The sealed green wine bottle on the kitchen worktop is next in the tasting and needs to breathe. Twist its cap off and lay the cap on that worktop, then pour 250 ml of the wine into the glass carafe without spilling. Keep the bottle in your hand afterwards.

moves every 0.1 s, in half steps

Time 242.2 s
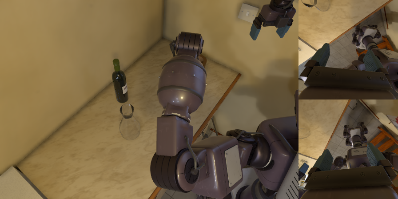C553 R610631422500600500599500513094e692608409 L530652379500600499599500513094e516633299

hold
E491500
E471500
E450500
E445500
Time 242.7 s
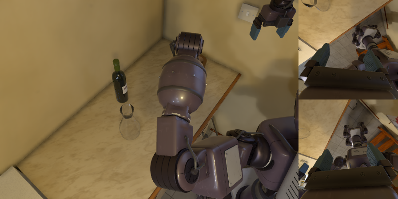C553 R610631422500600500599500513094e692608409 L530652379500600499599500513094e516633299

E460500
hold
hold
hold
hold
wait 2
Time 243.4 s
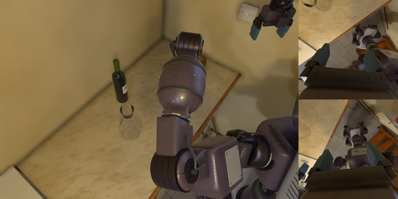C553 R610631422500600500599500513094e692608409 L530652380500600499599500513094e516633299

R494506506 L496506505502506503500e488510508
R488514515 L490516514503512508500e473522517
R477528527 L482530528508520512500e461534525
R467540538 L475544542513526518500e465532520
R459550547 L469556555526532522500
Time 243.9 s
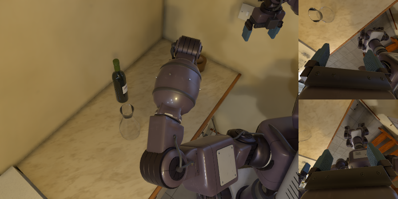C553 R604638429500600500599500513094e688610412 L526660386490599507599510497094e509639303

R455554552500502500500 L464566563534532521500
R454558555500516500500 L464572570546526516500
R451560557500532500500 L464574575555518508500
R453560556501554502500e445526511 L466572574562506496500
R453560556501572502500e441524504 L467568571564494485500
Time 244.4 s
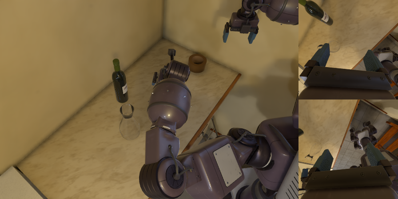C553 R592653443500600500599500484094e675618417 L517678405488585551597520490094e509645297

R453558556500588500500e438526499 L468566570564482478500
R453558556500598500500 L468564565561474473500
R462546545502588499500 L474554552547472473500e489510512
R474534530502574499500 L480542539534474476500e481518519
R479524523503566501500 L482536535529474479500
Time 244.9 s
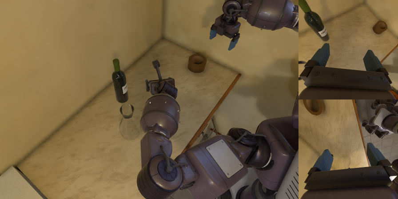C553 R583664454501600499566499424094e661626417 L511691419488561579599501514094e507648298

R484520520501564502500 L478538533528470480500
R488516515501564502500 L476540534523466481500
R491512513500564500500 L476540537521464482500
R494506509500572500500e480498487 L472542539523458483500
R497502502500586500500 L465548541522448486500
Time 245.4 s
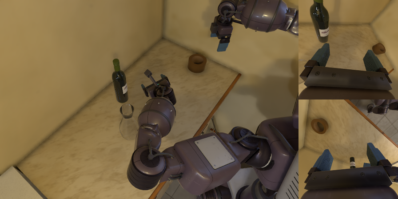C553 R580668458500600500503500400094e655628416 L504703429468545584586477545094e498657308

R497500499500596500500 L458556546520438490500
R501502502500602500500 L453560549517432496500
R501502502500606500500 L451560550510430505500
R500500500500608500500e485486476 L448560545501432516500
R499498498500606500500 L449558539493434526500
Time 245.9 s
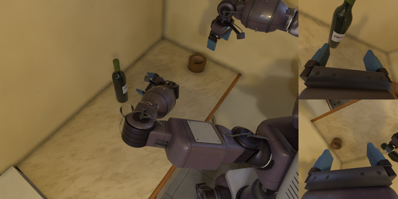C553 R580669458500600500428500431094e652625411 L492716440428536560553472580094e490663343

R499498498500606500500 L450554537486440535500e515536658
R501502502500606500500 L458548534481448538500
R501502502499606498500 L464538530480458536500
R499498498500606500500 L471530518482468531500e526530585
R501496497500606500500 L479518511486480523500
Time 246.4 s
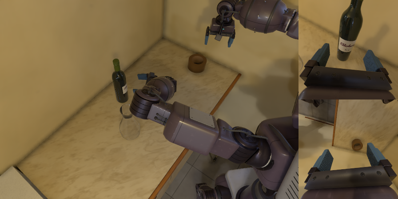C553 R579668458500600500402500520094e649623406 L482727448403514520520495598094e496672375

R502500499500604500500 L489508509492488514500
R501502502499602498500
R498500501499598498500 L498504501
R499498498500596500500e497498495
R501500497502596499500e501500502
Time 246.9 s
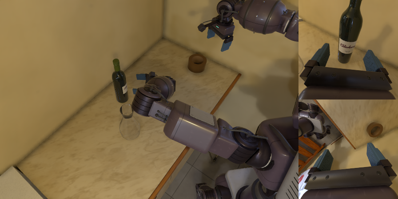C553 R579668458500600500463500593094e646622403 L480728449401508515515500599094e497673379

R503502501500590500500e511500510
R499504503500582500500e515504516
R498500501500566500500e513506520
R502498499500548500500
R500498500500526500500
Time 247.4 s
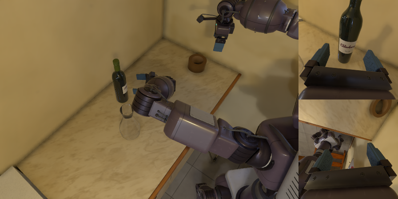C553 R580668458500600500522500597094e649623406 L480728449401509515515500599094e497673379

R500500500500510500500
hold
hold
L491502501
L479502501
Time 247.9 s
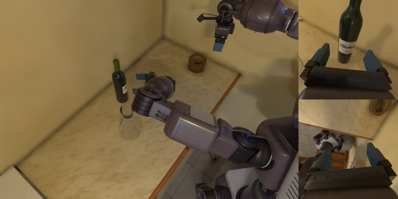C553 R580668458500600500524500597094e649623406 L479729450401509515515500599094e497673379

L463504502
L451506505
L439506508
L434504509e498500497
L437500509
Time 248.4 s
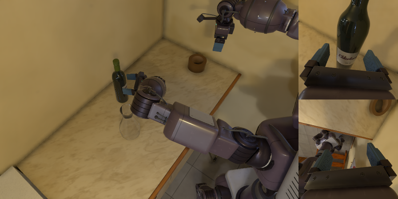C553 R580668458500600500524500597094e649623406 L465730451401508514514500599094e496674377

L443498508
L452500507
L463500505
L477500505
L487500501
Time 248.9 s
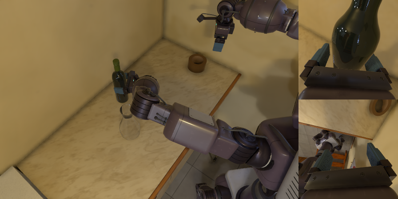C553 R580668458500600500524500597094e649623406 L455730453401509514514499599094e496675376

L493500500
L497500499
hold
L501500502498500501460
L500500500498500501460
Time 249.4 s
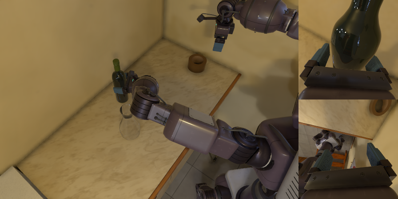C553 R580668458500600500524500597094e649623406 L455730453401509514515500599094e496675376

L500500500500500500460
hold
hold
L500500500500500500460
L499500498500500500490
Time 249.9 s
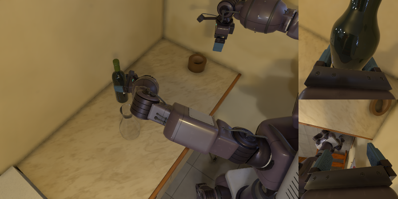C553 R580668458500600500524500597094e649623406 L455730453401509515515500599072e496675376

L499500498500500500490
L499500498500500500490
L500492500
L500480500
L500462500
